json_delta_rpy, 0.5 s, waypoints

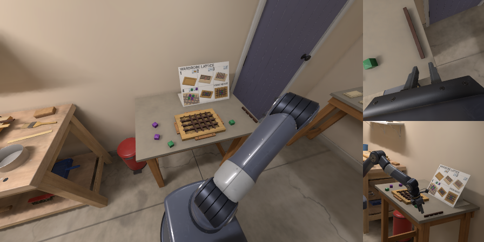R 388 -555 57, 38 -2 -93, -8 -100 -1, 28. Base. Camera 17 128 654, 65 -20 -73, -29 -96 0

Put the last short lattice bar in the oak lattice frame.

{"arm": {"position": {"x": 74.4, "y": -4.8, "z": -6.9}, "rotation": {"roll": 0.0, "pitch": 0.1, "yaw": 3.4}}, "base": {"forward": 0.1, "left": 0.1, "turn_left": 0.0}}
